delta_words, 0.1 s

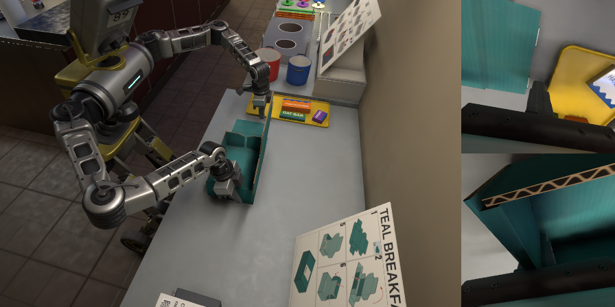R 24 733 465, 36 93 -9, 25 0 97, 9. L 133 727 871, 12 99 -3, 25 0 97, 0. Base. Camera 753, 0 74 67, 100 0 0

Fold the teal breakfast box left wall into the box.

R right 2 down 18 near 2 tipaway 0 close 1 L right 1 down 1 near 1 open 4 B500500500
